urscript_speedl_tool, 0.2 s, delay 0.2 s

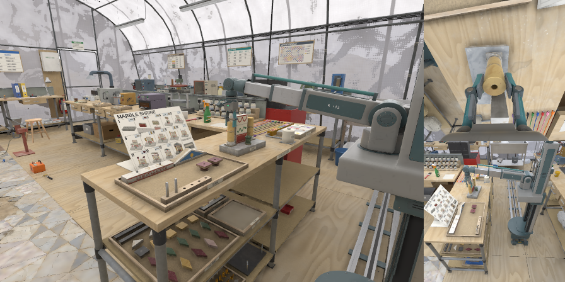R 110 264 1311, 0 100 0, -70 0 72, 41. Base. Camera 1294, 0 27 96, 100 0 0

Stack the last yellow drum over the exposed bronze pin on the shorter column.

speedl(in_tool([0.000, 0.000, 0.000, 0.00, 0.00, 0.00]), a=5)
rq_move(118)
set_base([0.000, 0.000, 0.00])
